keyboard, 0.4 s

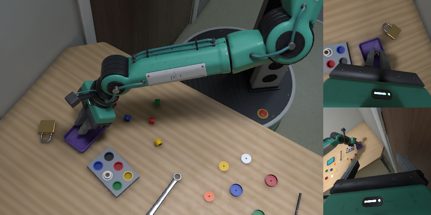R -24 714 913, -60 50 -63, -62 22 76, 110. L -170 931 450, -47 86 -20, -41 -1 91, 17. Camera 970, 3 88 48, 100 -4 0

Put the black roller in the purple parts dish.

L> f7 z14
